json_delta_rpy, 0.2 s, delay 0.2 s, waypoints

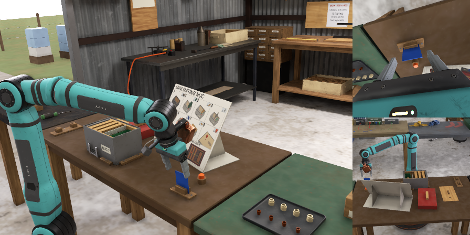R 324 -476 104, 25 -1 -97, 6 100 0, 80. Base. Camera -439 -1208 673, 68 65 -34, 67 -74 -6

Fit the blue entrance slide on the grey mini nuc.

{"arm": {"position": {"x": 7.0, "y": -1.8, "z": -28.0}, "rotation": {"roll": -0.1, "pitch": -0.2, "yaw": 0.0}}, "base": {"forward": 0.1, "left": -0.1, "turn_left": 0.0}}
